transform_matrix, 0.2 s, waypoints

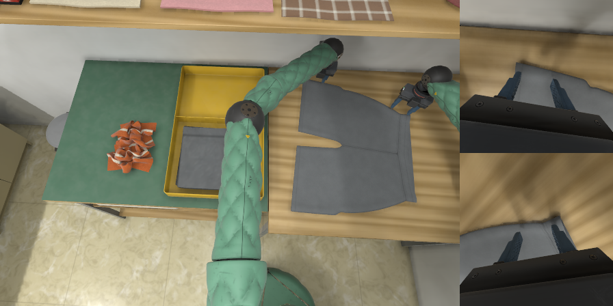R 1050 -172 47, 0 0 -100, -16 -99 0, 60. L 1078 213 47, 13 2 -99, 12 -99 0, 60. Base. Camera 234 311 1046, 34 13 -93, 35 -94 -1
right matrix: 0.987 -0.162 0.002 1.050 -0.162 -0.987 0.003 -0.172 0.001 -0.004 -1.000 0.047; gripper: 0.060
left matrix: 0.983 0.123 0.134 1.078 0.121 -0.992 0.020 0.213 0.135 -0.003 -0.991 0.047; gripper: 0.060
base: 0.000 0.000 0.000

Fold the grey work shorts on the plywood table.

right matrix: 0.987 -0.162 0.003 1.050 -0.162 -0.987 0.003 -0.172 0.002 -0.004 -1.000 0.047
left matrix: 0.983 0.122 0.135 1.078 0.121 -0.992 0.021 0.213 0.137 -0.004 -0.991 0.046
